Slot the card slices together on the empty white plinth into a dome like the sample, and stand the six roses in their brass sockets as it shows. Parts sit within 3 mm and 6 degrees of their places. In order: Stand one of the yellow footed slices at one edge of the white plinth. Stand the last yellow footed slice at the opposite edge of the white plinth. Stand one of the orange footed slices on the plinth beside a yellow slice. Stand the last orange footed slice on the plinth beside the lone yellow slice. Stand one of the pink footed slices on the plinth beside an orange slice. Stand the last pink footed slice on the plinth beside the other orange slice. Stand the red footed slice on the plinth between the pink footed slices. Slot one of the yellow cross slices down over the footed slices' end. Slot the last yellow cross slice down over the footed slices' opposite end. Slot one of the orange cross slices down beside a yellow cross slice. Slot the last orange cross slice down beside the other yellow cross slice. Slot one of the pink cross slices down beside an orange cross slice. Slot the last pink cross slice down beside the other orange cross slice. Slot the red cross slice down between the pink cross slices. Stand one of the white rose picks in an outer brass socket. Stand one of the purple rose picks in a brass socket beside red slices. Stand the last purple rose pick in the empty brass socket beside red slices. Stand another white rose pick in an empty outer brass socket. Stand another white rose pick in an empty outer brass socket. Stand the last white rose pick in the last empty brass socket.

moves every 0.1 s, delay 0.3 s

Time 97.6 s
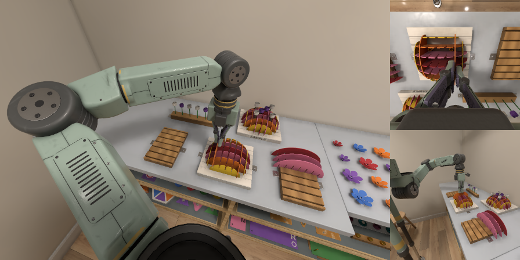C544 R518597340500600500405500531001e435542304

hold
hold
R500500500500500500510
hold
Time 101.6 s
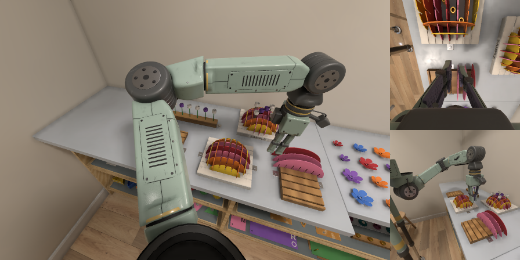C544 R566594329500600500531500595014e473541327

R540509491
R526514495
R512515498
R503510500
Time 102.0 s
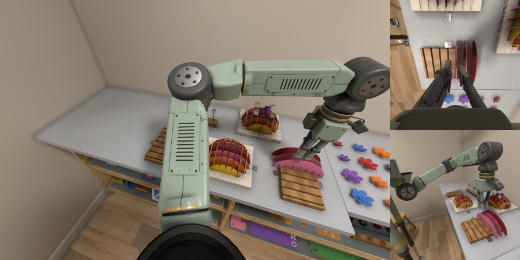C544 R586595324499600500531500595014e494543331

R500504500
hold
hold
R500505501
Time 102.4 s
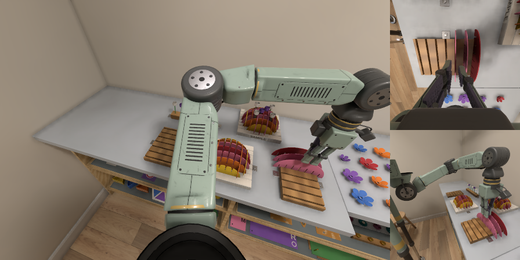C544 R591600323500600500531500595014e502545331

R500511502
R499513501
R499510500
R500506500
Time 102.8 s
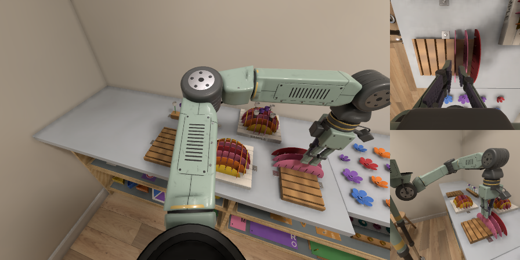C544 R591602324500600500531500595014e501546331

hold
hold
R500500500500500500485
hold
